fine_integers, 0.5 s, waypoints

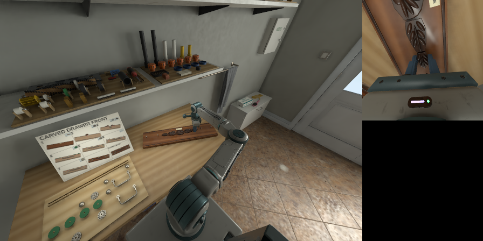R 434 -460 38, 0 0 -100, 80 -60 0, 26. Base. Camera -14 94 765, 55 -50 -67, -67 -74 0
43441,-46013,3757,-28102,-14013,-59,2624,0,0,0

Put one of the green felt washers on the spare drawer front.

43442,-46041,5033,-28103,-14013,-55,4124,-2,-1,3
